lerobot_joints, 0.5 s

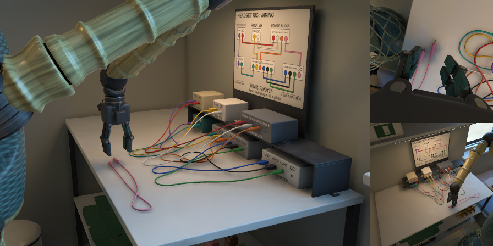R joints 121 25 55 130 -80 -57 19, 511 0 58, 1 2 -100, 96 -26 0, 58. Torso joints 562. Camera -192 -1020 464, 68 69 -26, 71 -71 -1
{"j1.pos": 121.0, "j2.pos": 24.9, "j3.pos": 55.3, "j4.pos": 130.0, "j5.pos": -79.7, "j6.pos": -56.7, "j7.pos": 18.8, "grip.pos": 51, "t1.pos": 562.0}

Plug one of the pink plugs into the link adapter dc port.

{"j1.pos": 118.6, "j2.pos": 24.0, "j3.pos": 53.4, "j4.pos": 129.2, "j5.pos": -83.0, "j6.pos": -55.1, "j7.pos": 18.1, "grip.pos": 23, "t1.pos": 561.5}
